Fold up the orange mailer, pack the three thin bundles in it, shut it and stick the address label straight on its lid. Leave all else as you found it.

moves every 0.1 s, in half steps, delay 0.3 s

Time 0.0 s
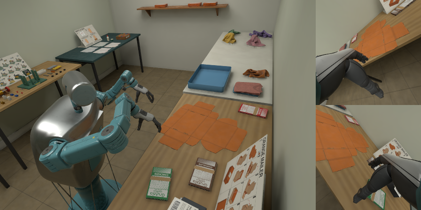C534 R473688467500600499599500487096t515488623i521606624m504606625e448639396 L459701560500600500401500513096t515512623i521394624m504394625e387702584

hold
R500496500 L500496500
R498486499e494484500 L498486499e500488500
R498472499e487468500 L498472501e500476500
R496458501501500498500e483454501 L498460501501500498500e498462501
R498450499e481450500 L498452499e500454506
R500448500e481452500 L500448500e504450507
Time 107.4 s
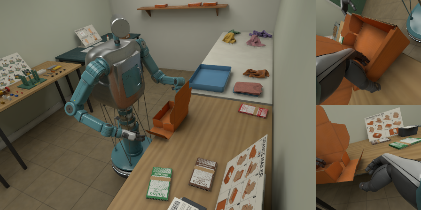C534 R454730500557558558571500430040t515519625i521574625m504574625e350682523 L528731563539592498548482586074t516498624i521408625m504408625e484693640

R529520536 Li501492500
R532492539498496499500
R526474525486480491500
R517468507476464484500
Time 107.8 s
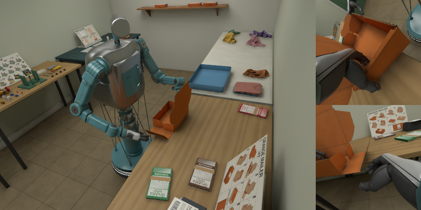C534 R460740512557557559571501430040t515519625i521574625m504574625e355687529 L528731563539592498548482586074t516498624i521408625m504408625e484693640

R512472495471454479500e513502450
R513478491469450478500e526510456 Li502491498
R517482491467450477500
R520482489467450477500
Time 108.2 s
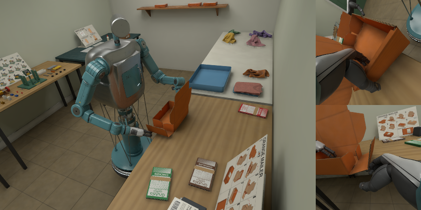C534 R464734515550561561584484448039t515519625i521574625m504574625e357687522 L528731563539592497548482586074t516498624i521409626m504408625e484693640

R524482489467450477500i500502500
R526482491468450480500
R527484494468450480500
R531484495467450479500i500503501
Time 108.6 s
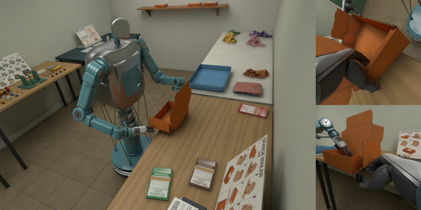C534 R467731514538569562591461488039t515519625i521573625m504574625e365689513 L528731563539592498548482586074t516498624i521408625m504408625e484693640

R535484496467452477500
R536486498469452478500
R537486501468452480500i501503500
R541484502467452479500
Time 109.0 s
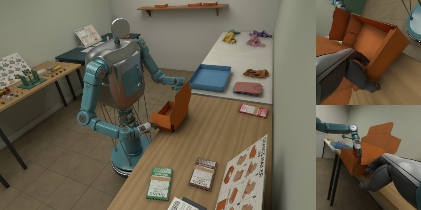C534 R473727513529578556580449531039t515519625i521573626m504574625e377690502 L528731563539592498548482586074t516498624i521408625m504408625e484693640

R543482503467456477500 Li503491498
R540478506469462478500i500499499m500502500
R528468513473482477500 Li503491499
R517462520482500478500i499498500m500505501
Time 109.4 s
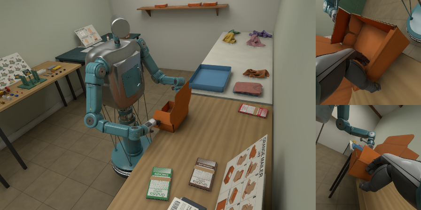C534 R481724513525586545555450567040t515519625i522576626m504572625e392688494 L528731563539592498548482586074t516498624i521408625m504408625e484693640

R517474534491508487500m500505501 Lt499500500
R525492541495504496500i500505502
R536510538482502497500i500510502 Li502491499
R547522531462502495500i500518504
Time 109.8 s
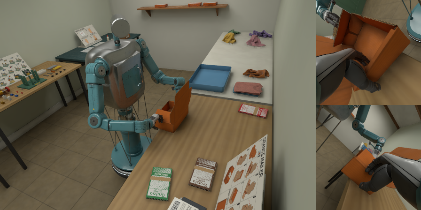C534 R485718516534588533543454577035t515519625i521566624m504573625e393688494 L528731563539592498548482586074t516498624i521408625m504408625e484693640

R550540522449504497500i500525506
R548560513445506502500i500531507 Lt501499501
R538584505450510508500i501538509m500499500 Li504490499
R504504495504500501500i501546511 L505504497500500500500t502498501
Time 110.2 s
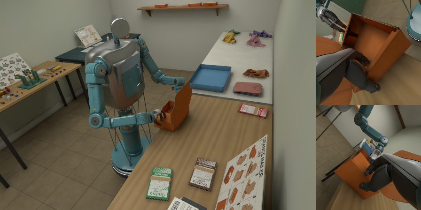C534 R493717520538592512542471586029t515519625i520550616m504576625e398688494 L529731563540592498547481586076t514499624i520409625m504408625e484693640

R505504497500500500500i501546508m500498500 L505504497
R509508505i502544505 Lt502496500
Ri502520498 Li501499499
Ri500491501 L498506499502500499500i500501500
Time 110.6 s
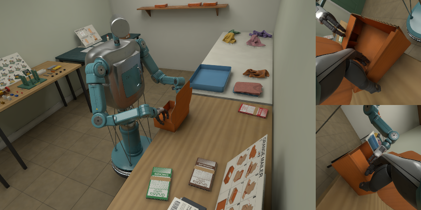C534 R494717520538593505542478588045t515519625i521583626m504575625e399688493 L529731563539592497547483586080t515500624i523402625m504408625e484693640

Ri499478501 Li500503500
Ri499476501m500500501 Lt500499500i499504501
Ri500484500 Li499505501
Ri500487499 Li499506501
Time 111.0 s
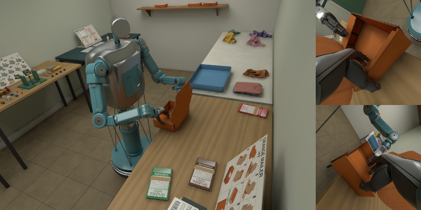C534 R495717520538592504542478588048t515519625i522589626m504574625e399688494 L529730563539592498547482586077t516497624i523401624m504408625e484693640

Ri500488499 Lt499500501i499506501
Ri500488498 Li500506501
Rt500500499m500500499 Li500505501
Rt500501499i500490499 Li500504500
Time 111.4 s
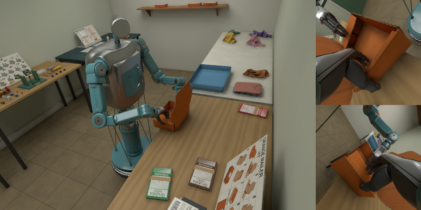C534 R495717520538592505542478588043t515519625i521579626m504574626e399688494 L529731563539592498547482586076t516497624i522405625m504408625e484693640

R499508498507498498500 L499508502t500497500i500502500m500501500
R497512495524492491500 L499512502t501494500i500503500m500503500
R497512497531488488500 L500514500
R503512505524492491500t501502500i501495499 L500518500
